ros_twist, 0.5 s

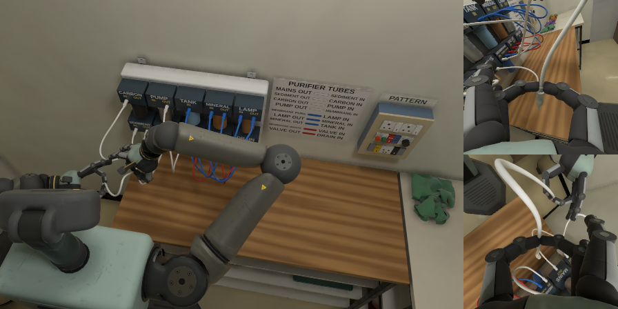R 397 27 371, 2 51 -86, 49 75 45, 0, tips 0 -10 130, 23 77 146, 0 5 131, -23 77 146. L 388 140 271, 32 -91 -24, -89 -21 -40, 2, tips 0 12 129, 23 -77 145, 0 -8 130, -23 -77 145. Base. Camera -130 -362 1329, 56 8 -83, 16 -99 2

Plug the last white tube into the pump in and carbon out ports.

right_twist: {linear: {x: -0.005, y: -0.070, z: -0.030}, angular: {x: 0.46, y: 0.33, z: -0.39}}
right_gripper: {position: 0.000}
right_thumb: {thumb_x: 0.000, thumb_y: 0.000, thumb_z: 0.000}
right_index: {index_x: 0.000, index_y: 0.000, index_z: 0.000}
right_middle: {middle_x: 0.000, middle_y: 0.000, middle_z: 0.000}
right_ring: {ring_x: 0.000, ring_y: 0.000, ring_z: 0.000}
left_twist: {linear: {x: -0.004, y: 0.013, z: 0.121}, angular: {x: 0.58, y: -0.14, z: -0.20}}
left_gripper: {position: 0.000}
left_thumb: {thumb_x: 0.000, thumb_y: -0.010, thumb_z: -0.010}
left_index: {index_x: 0.000, index_y: 0.000, index_z: 0.000}
left_middle: {middle_x: 0.000, middle_y: 0.016, middle_z: -0.014}
left_ring: {ring_x: 0.000, ring_y: -0.003, ring_z: -0.002}
cmd_vel: {linear: {x: 0.000, y: 0.000}, angular: {z: 0.000}}
